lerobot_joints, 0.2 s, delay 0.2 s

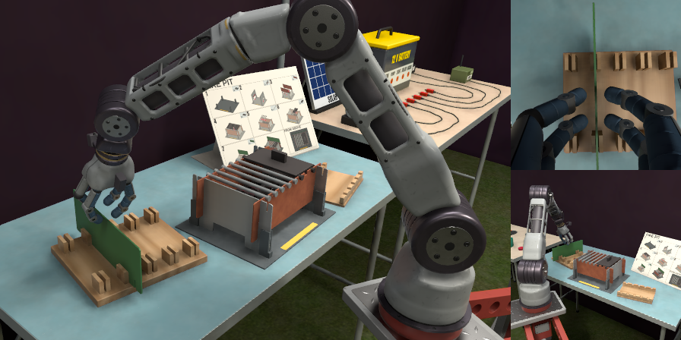R joints 30 31 93 -22 42 148, 851 -379 142, 10 -35 -93, -96 -29 0, 20, tips 18 -18 146, 18 18 146, -18 18 146, -18 -18 147. Torso joints 293. Base. Camera 972 585 681, -39 -82 -42, -91 41 6
{"j1.pos": 29.7, "j2.pos": 31.3, "j3.pos": 93.0, "j4.pos": -22.3, "j5.pos": 42.0, "j6.pos": 148.3, "grip.pos": 16, "thumb_x.pos": 18.2, "thumb_y.pos": -17.8, "thumb_z.pos": 146.3, "index_x.pos": 18.4, "index_y.pos": 18.0, "index_z.pos": 146.4, "middle_x.pos": -18.4, "middle_y.pos": 17.6, "middle_z.pos": 146.3, "ring_x.pos": -18.4, "ring_y.pos": -18.0, "ring_z.pos": 146.7, "t1.pos": 293.1, "forward.pos": 0.0, "left.pos": 0.0, "turn_left.pos": 0.0}

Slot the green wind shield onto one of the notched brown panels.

{"j1.pos": 29.7, "j2.pos": 33.3, "j3.pos": 95.3, "j4.pos": -24.6, "j5.pos": 37.5, "j6.pos": 151.3, "grip.pos": 16, "thumb_x.pos": 18.2, "thumb_y.pos": -18.2, "thumb_z.pos": 146.4, "index_x.pos": 18.4, "index_y.pos": 18.3, "index_z.pos": 146.1, "middle_x.pos": -18.4, "middle_y.pos": 18.0, "middle_z.pos": 146.4, "ring_x.pos": -18.4, "ring_y.pos": -18.9, "ring_z.pos": 147.3, "t1.pos": 293.2, "forward.pos": 0.1, "left.pos": -0.1, "turn_left.pos": 0.0}
